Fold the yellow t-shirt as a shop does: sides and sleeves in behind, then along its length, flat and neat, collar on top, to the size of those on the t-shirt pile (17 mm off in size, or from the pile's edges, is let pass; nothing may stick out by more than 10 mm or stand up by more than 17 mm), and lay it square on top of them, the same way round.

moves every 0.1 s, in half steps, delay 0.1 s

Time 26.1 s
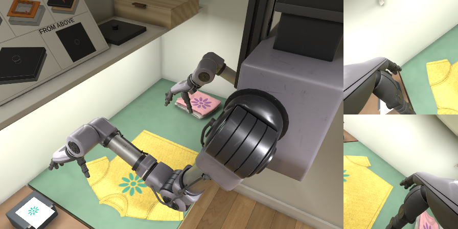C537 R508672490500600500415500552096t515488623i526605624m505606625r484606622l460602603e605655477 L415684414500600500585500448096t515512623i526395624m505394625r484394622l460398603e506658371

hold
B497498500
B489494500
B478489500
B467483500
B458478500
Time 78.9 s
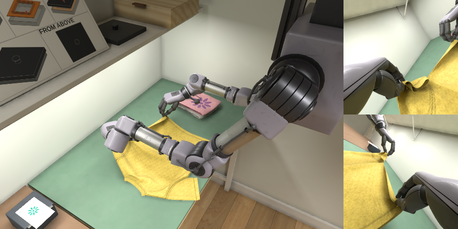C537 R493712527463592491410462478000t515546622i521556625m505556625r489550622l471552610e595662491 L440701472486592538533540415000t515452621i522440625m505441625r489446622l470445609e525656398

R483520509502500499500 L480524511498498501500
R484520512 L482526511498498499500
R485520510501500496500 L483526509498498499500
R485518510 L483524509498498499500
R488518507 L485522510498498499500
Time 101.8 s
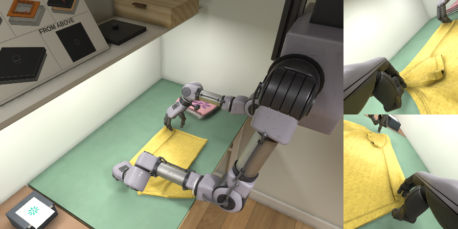C537 R507725518509600502403509477040t515519624i523574625m505574625r487574622l466574610e588661478 L454726435487597521552525418000t521456580i520453625m505456575r489460566l473463559e545666375

R500510500 L498516501
L500512500
R500504500 L502506501
hold
hold
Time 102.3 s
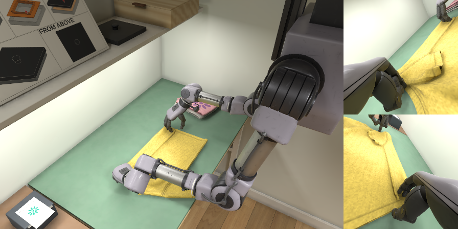C537 R507727518510599503403510477040t515519624i523574625m505574625r487574622l466574610e587661478 L454729436487597521552525418000t521456580i520453625m505456575r489460566l473463559e543666376

hold
R500502500 L500502500
R500504500
R500504500
R502504501
L499500498
R501502502 L497500497
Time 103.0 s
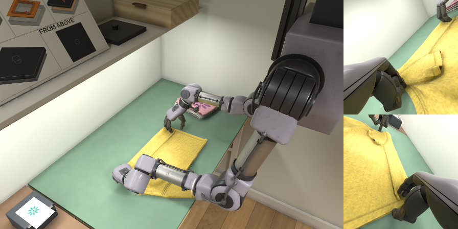C537 R507728518510600503403510477040t515519624i523574625m505574625r487574622l466574610e587661478 L454729436487597521552525418000t521456580i520453625m505456575r489460566l473463559e543666377

Rm500499500 L495500494
R501502504 L495500494
R503502505 L496500493
L494500492
R503502505i500499500 L494500492
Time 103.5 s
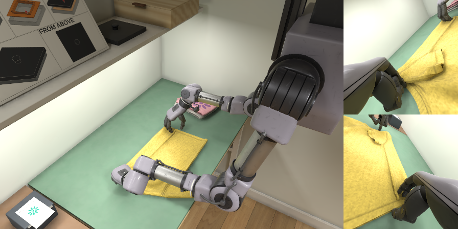C537 R507728519509600502403510477039t515519624i523574625m505574625r487574622l466574610e588661479 L453729434487597521552525418000t521456580i520453625m505456575r489460566l473463559e542665376

R503502505 L494500492
R503500505 L494500492
R503500505 L496500493
R503502505 L496500493
L495500494
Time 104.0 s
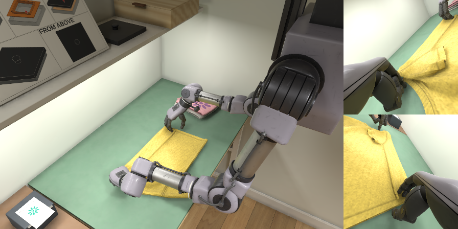C537 R507728520509600502403510477039t515519624i523574625m505574625r487574622l466574610e588661480 L451729432487597521552525418000t521456580i520453625m505456575r489460566l473463559e541665374

R501500502 L495500494
R501500502m500501500 L495500494
R501502502
R501502502 L499500498
hold
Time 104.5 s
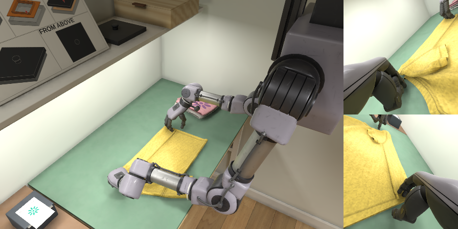C537 R508728520510600502403510477040t515519624i523574625m505574625r487574622l466574610e588661480 L450729431487597521552525418000t521456580i520453625m505456575r489460566l473463559e540665373

hold
hold
R502498501 L500498500
R502494501499500502500m500499500 L500494500498500499500
R502488501499500504500 L502486501496500499500
R502482501498500506500 L502480501496500499500
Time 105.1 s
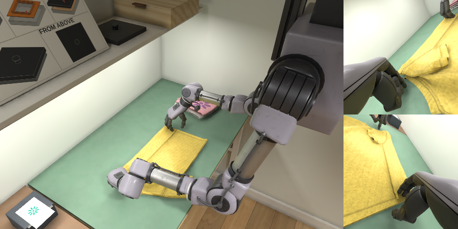C537 R508727521509600502403509477040t515519624i523574625m505574625r487574622l466574610e588661480 L450729430487597520552524418000t521456580i520453625m505456575r489460566l473463559e540665373

R502476499498502508500 L502474499497500497500
R505474497498502508500 L505472497495500496500
R507474496498500508500 L509472497495500496500
R512476495498500508500 L516472496495502496500
R514478494498502506500 L521472494495504496500
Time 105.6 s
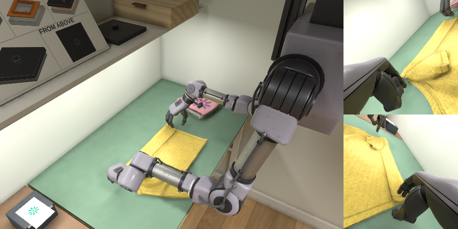C537 R509721520502600501403503477039t515519624i523573625m505573625r487574622l466574610e593663479 L452722430489598517553520417000t521456580i520453625m505456575r489460566l473463559e542665372

R518480489498502506500i500501500 L525472493495504496500
R518482489 L525476495
R518486489499502502500 L525480495497502497500
R512488493499502502500 L518486497
R507494496 L511492497498502499500
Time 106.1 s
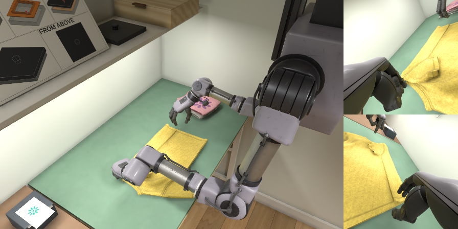C537 R513716518498600500402498479039t515519624i523574625m505573625r487574622l466574610e599665475 L458715428492599513551515415000t521456580i520453625m505456575r489460566l473463559e546666369

L506496500
hold
R501500498
hold
hold
Lt500500508i501491503m500500504r500500501
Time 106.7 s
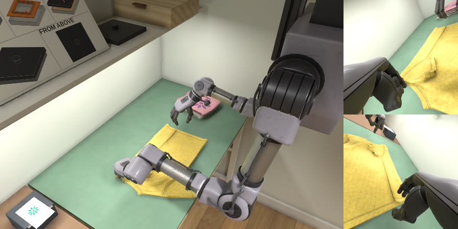C537 R514715517497600499402497479039t515519624i523574625m505573625r487574622l466574610e600665474 L460714428493599512550514415000t521456580i520453625m505456575r489460566l473463559e548666369

Lt498507527i502476505m500497520r500502513l500502505
Lt496530542i504455503m500476542r500489539l500499527
Lt495553534i504456499m500445545r497453553l496475547
Lt496549517i504464495m500447530r495436541l489443540
Lt498529502m500463509r496451518l488440518
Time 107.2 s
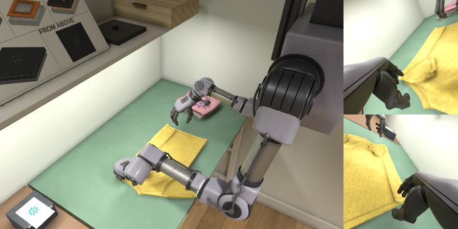C537 R514715517497600499402497479039t515519624i523574625m505573625r487574622l466574610e600665474 L460714428493599512550514415077t516500625i525405627m505412625r487423621l469441606e547666369

Lt499510499m500482500r497472500l492461499
Lt500504499r499489498l496483494
Lr499493499
hold
Lt500501500l500499500
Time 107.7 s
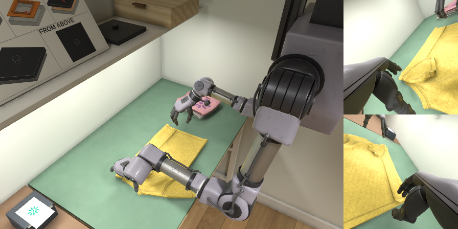C537 R514715517497600499402497479039t515519624i523574625m505573625r487574622l466574610e600665474 L460714428493599512550514415096t515511623i526394624m505394625r484394622l461400604e547666369

Ll500501501
Ll500501501
Lt500498501i500502501m500502500r500502500
L504500499
R502500499499500502500 L511498499500502500500t500497501i500503501m500503500r500503500l500501500
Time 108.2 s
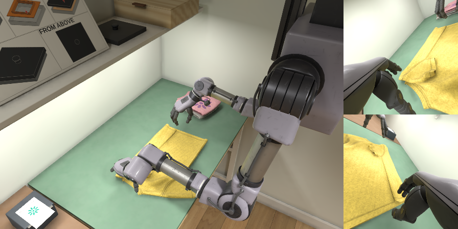C537 R514715517497600499402497479039t515519624i523574625m505573625r487574622l466574610e600665474 L460714428493599512550514415096t515512623i526395625m505395625r484395622l461400604e547666369

R505500497 L517496499500504500500t500495501
R509500497 L523496499502506501500t500490502i500505501m500503500r500504500l500502501
R511500493499500502500 L530496498502508501500t500498500i500502500r500501500l500499500
R511500491 L534494498500508500500t500498500i500504500m500505500r500504500l500500501
R513500491499500502500 L540494497500508500500t500498500i500501500m500501500r500504500l500502501
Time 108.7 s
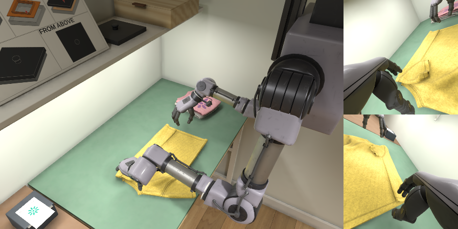C537 R516715516496600499402496479039t515519624i523574625m505573625r487574622l466574610e602666473 L466713427493599513546515412090t515504625i525400626m505399625r484399622l461400605e551666367

R513500491499498502500 L540494497502510501500t500488501i500505501m500503500r501506500l501505502
R515502490499498502500 L542496498502510499500t500499500i500501500m500502500r500501500l500499500
R514500489499500502500 L542498498501508498500t500498499i500503499m500505500r500502500l500501500
R515500490 L542498498500508500500t500501499m500505500r500504500l500502501
R515500490499500502500t500501500i500499500 L542500498500508500500t500498499i500503499m500505500l501505502
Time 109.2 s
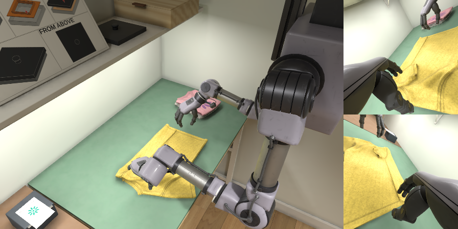C537 R520715513494600499403494478039t515519624i523574625m505573625r487574622l466574610e606667471 L477711427494599514539515409081t515500625i525405626m505404625r485404622l461403606e559667363

R515500490 L540498497500506500500t500497500i499505500m500505500r500504500l501505503
R515500490 L540498497500506500500t500495500i499507500m500505500r500504500l501507503
R515500490 L542500498501506498500m500505500r500504500l501506502
R516502488r500499500 L542500498501506498500t500495500i499506500m500505500r500504500l501504501
R516500488499500502500 L542500498500506500500t500496500m500505500r500505500l501504500
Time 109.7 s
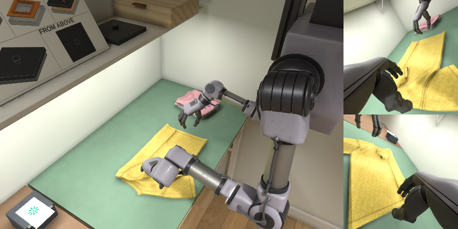C537 R524715510493600498403493478038t515520624i523573625m505573625r487574622l466574610e611667467 L489711426495599515533516407066t515494624i524413625m505412625r485411622l463413609e570666361

R519500487 L542502498500506500500t500492500i500505500m500502500r501507500l501506500
R520502487 L544504499500506500500t499500500i500501500r500501500l500501500
R519504485l500499500 L546506499498504499500t500498500i500504500m500503500r500502500l500502500
R519506485501500498500 L549508498497504497500t500496500i500505500m500505500r500504500l501504500
R522508483t500501500i500499500r500499500 L549512498497504497500t500496500m500505500l501505500
